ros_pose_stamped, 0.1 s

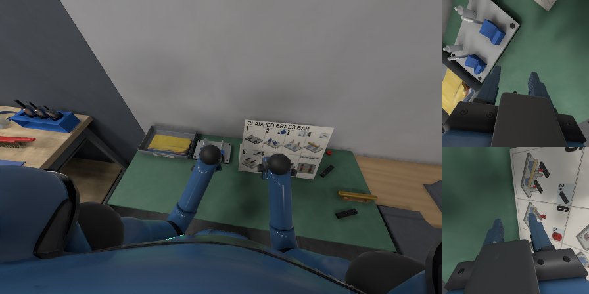R 456 -149 963, 35 0 -94, 93 9 35, 46. L 458 92 963, 35 1 -94, -85 -42 -32, 51. Base. Head 9 54. Camera 103 12 1621, 57 9 -81, 15 -99 0
right_pose: {position: {x: 0.4565, y: -0.1485, z: 0.9633}, orientation: {x: 0.664, y: 0.726, z: 0.123, w: 0.132}}
right_gripper: {position: 0.0460}
left_pose: {position: {x: 0.4576, y: 0.0917, z: 0.9630}, orientation: {x: -0.831, y: 0.527, z: -0.148, w: 0.099}}
left_gripper: {position: 0.0510}
base: {forward: 0.0000, left: 0.0000, turn_left: 0.000}
head: {pan: 0.150, tilt: 0.950}

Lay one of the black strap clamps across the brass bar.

right_pose: {position: {x: 0.4561, y: -0.1491, z: 0.9635}, orientation: {x: 0.664, y: 0.726, z: 0.123, w: 0.131}}
left_pose: {position: {x: 0.4575, y: 0.0911, z: 0.9632}, orientation: {x: -0.831, y: 0.527, z: -0.148, w: 0.099}}
base: {forward: -0.0042, left: -0.0476, turn_left: -0.001}
